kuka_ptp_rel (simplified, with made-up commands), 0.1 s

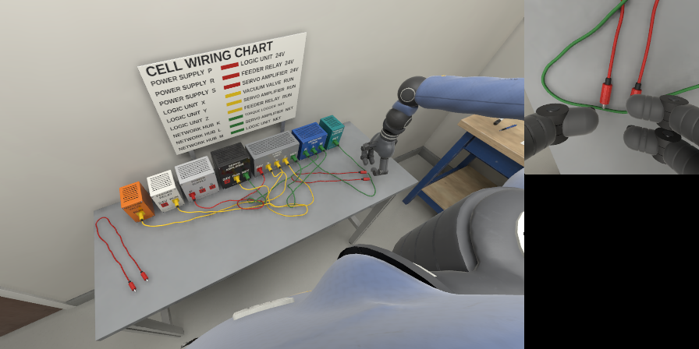R joints 94 91 -117 104 -68 -6 119, 479 -740 84, -1 0 -100, 95 -30 -1, 22, tips 0 -23 159, 15 21 160, -15 22 160. Torso joints 841. Base. Head -26 52. Camera 121 -44 830, 56 -27 -79, -44 -90 -1

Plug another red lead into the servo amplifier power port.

PTP_REL {A1 -0.25, A2 0.44, A3 -0.05, A4 -0.13, A5 0.52, A6 -0.04, A7 0.69}
GRIP(21.3)
